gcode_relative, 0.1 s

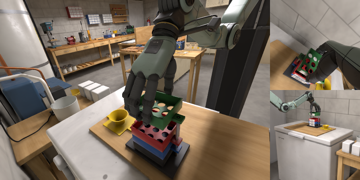R 785 -223 183, 0 0 -100, 99 -14 0, 99, tips 20 -1 148, 27 117 151, 5 117 150, -16 117 146. Camera 1037 -111 373, -72 -51 -46, -53 84 -10

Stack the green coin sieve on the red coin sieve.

G91 G1 X0.1 Y-0.2 Z-8.9 A0.0 B0.0 C0.0 S84.4
